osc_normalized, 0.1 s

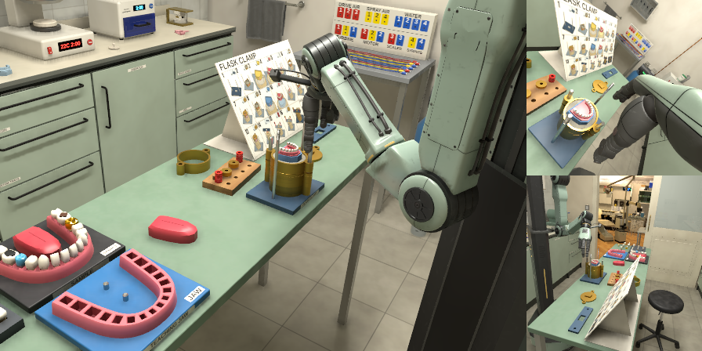R 116 -406 1039, -3 -6 -100, -54 -84 7, 115, tips 20 -13 147, 30 120 151, 8 125 150, -13 49 80. Base. Camera 567 557 1489, -28 -83 -48, -95 29 6

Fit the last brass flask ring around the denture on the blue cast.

[0.024, -0.021, 0.085, 0.005, 0.004, 0.007, -0.94, 0.000, 0.000, 0.000, 0.000, 0.000, 0.000, 0.000, 0.000, 0.000, 0.000, 0.000, 0.000, 0.000, 0.000, 0.000]
